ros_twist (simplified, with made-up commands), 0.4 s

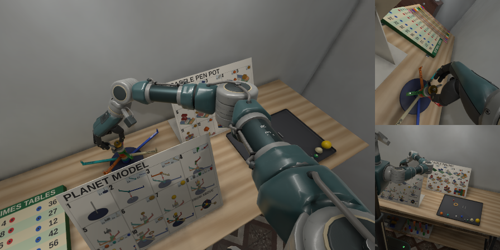R 574 62 155, 0 -1 -100, 0 100 -1, 36, tips 11 20 124, 24 71 125, 6 71 126, -10 40 66, -21 40 60. Base. Head -24 50. Camera 125 -34 702, 59 -26 -77, -41 -91 0

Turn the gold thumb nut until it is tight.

twist: {linear: {x: -0.020, y: 0.039, z: -0.002}, angular: {x: 0.00, y: 0.00, z: 0.00}}
gripper: {position: 0.035}
thumb: {thumb_x: 0.007, thumb_y: 0.004, thumb_z: 0.001}
index: {index_x: 0.000, index_y: 0.000, index_z: 0.000}
middle: {middle_x: 0.000, middle_y: 0.000, middle_z: 0.000}
ring: {ring_x: 0.000, ring_y: 0.000, ring_z: 0.000}
little: {little_x: 0.000, little_y: 0.000, little_z: 0.000}
cmd_vel: {linear: {x: 0.000, y: 0.000}, angular: {z: 0.000}}
head: {pan: 0.00, tilt: 0.00}
